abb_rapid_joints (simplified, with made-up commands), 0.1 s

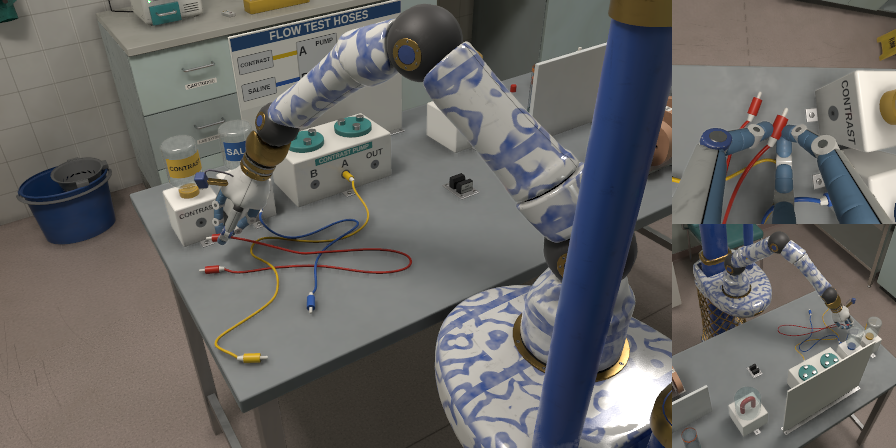R joints -25 40 0 89 34 29 31, 597 329 61, 26 43 -87, 84 -54 -1, 6, tips 0 -22 145, 6 1 148, -3 2 145. Torso joints 501. Base. Camera -355 570 720, 74 -37 -57, -48 -87 -6
MoveAbsJ [-25.4,40.4,-0.2,88.6,33.8,29.4,31.3], v10, fine, tool0;
g_MoveTo 5.6;
Set_thumb [0.0,-22.5,145.0];
Set_index [6.5,1.0,147.7];
Set_middle [-2.9,1.7,145.3];
Set_torso [500.6];
Set_base [0.0,0.0,0.0];

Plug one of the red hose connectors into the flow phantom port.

MoveAbsJ [-37.5,33.5,-12.3,97.6,32.6,23.5,51.9], v500, fine, tool0;
g_MoveTo 28.4;
Set_thumb [0.0,3.5,132.0];
Set_index [-29.5,-17.0,113.7];
Set_middle [28.1,-16.3,115.3];
Set_base [0.1,0.0,0.0];
